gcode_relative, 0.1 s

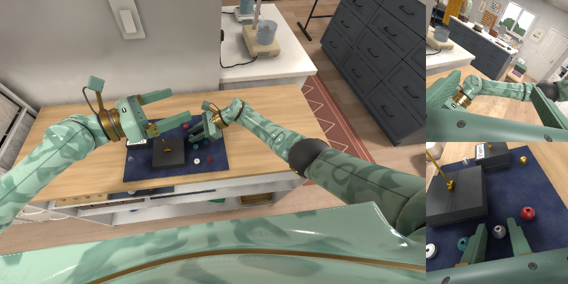R 499 23 24, -1 82 -57, 100 2 2, 33. L 402 40 308, 37 -93 -7, -90 -37 25, 110. Base. Camera 101 -9 621, 51 -7 -86, -13 -99 0

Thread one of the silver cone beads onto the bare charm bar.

G4 P0
